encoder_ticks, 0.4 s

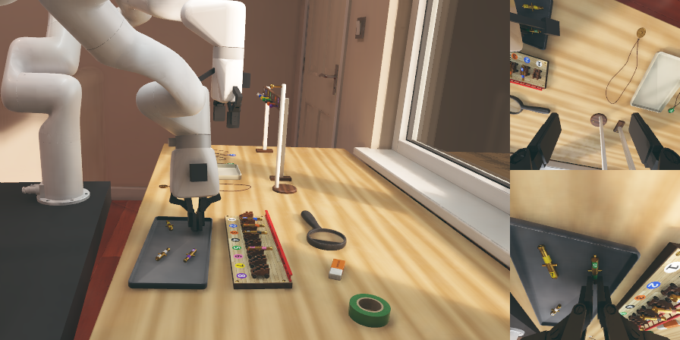R joints 91 36 -41 110 15 54 -52, 376 56 33, 3 -26 -97, 99 10 0, 5. L joints 91 -42 -69 127 -40 75 -127, 467 274 211, 0 0 -100, -21 98 0, 89. Camera 293 -813 392, 22 94 -27, 98 -21 5
3087,2453,1584,3298,2220,2665,1455,5,3089,1571,1260,3488,1590,2906,600,89

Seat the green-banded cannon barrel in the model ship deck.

3094,2440,1578,3301,2207,2669,1439,0,3089,1571,1260,3488,1590,2906,600,89
